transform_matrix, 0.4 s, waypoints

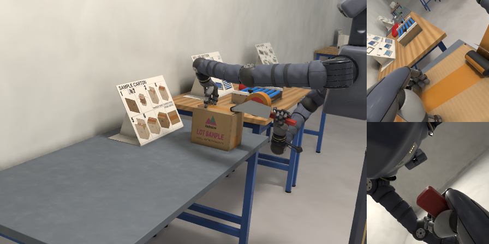R 298 50 995, 0 87 50, -13 -50 86, 0, tips 14 48 119, 20 36 75, 5 35 76, -9 30 73, -26 51 95. L 668 -4 971, 1 -1 -100, 1 100 -1, 70, tips 15 -4 124, 21 -89 125, 4 -89 125, -13 -90 122, -28 -91 108. Base. Camera -220 1860 1446, 47 -84 -27, -86 -50 7
right matrix: -0.991 -0.133 -0.004 0.298 0.063 -0.496 0.866 0.050 -0.117 0.858 0.500 0.995; gripper: 0.000; thumb: 0.014 0.048 0.119; index: 0.020 0.036 0.075; middle: 0.005 0.035 0.076; ring: -0.009 0.030 0.073; little: -0.026 0.051 0.095
left matrix: -1.000 0.010 0.008 0.668 0.010 1.000 -0.007 -0.004 -0.008 -0.007 -1.000 0.971; gripper: 0.070; thumb: 0.015 -0.004 0.124; index: 0.021 -0.089 0.125; middle: 0.004 -0.089 0.125; ring: -0.013 -0.090 0.122; little: -0.028 -0.091 0.108
base: 0.000 0.000 0.000

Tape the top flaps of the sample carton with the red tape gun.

right matrix: -0.991 -0.133 -0.008 0.295 0.060 -0.496 0.866 0.051 -0.119 0.858 0.500 0.985; thumb: 0.014 0.062 0.113; index: 0.020 0.035 0.069; middle: 0.005 0.034 0.069; ring: -0.009 0.029 0.067; little: -0.025 0.050 0.094
left matrix: -1.000 0.011 0.003 0.668 0.011 1.000 0.000 -0.003 -0.003 0.000 -1.000 0.967; gripper: 0.071; middle: 0.004 -0.091 0.126; little: -0.028 -0.092 0.108
